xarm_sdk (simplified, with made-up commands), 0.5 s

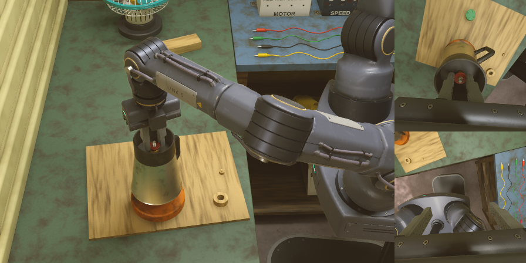R 255 -181 455, 0 0 -100, 0 -100 0, 110. L 544 148 212, -1 -1 -100, -87 -49 1, 22. Base. Camera 365 1012 1108, 7 -71 -70, -99 -10 0
right.set_servo_cartesian([255.4, -180.9, 454.5, 180.0, 0.1, 0.0])
right.set_gripper_position(850)
left.set_servo_cartesian([544.0, 148.2, 211.9, 179.5, -0.1, -60.3])
left.set_gripper_position(173)
base.move(0.0, 0.0, 0.0)

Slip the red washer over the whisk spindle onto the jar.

right.set_servo_cartesian([255.5, -180.8, 454.5, 180.0, 0.1, 0.0])
left.set_servo_cartesian([543.9, 148.6, 203.0, 179.6, -0.1, -60.4])
left.set_gripper_position(266)
base.move(-0.2, -0.1, 0.0)
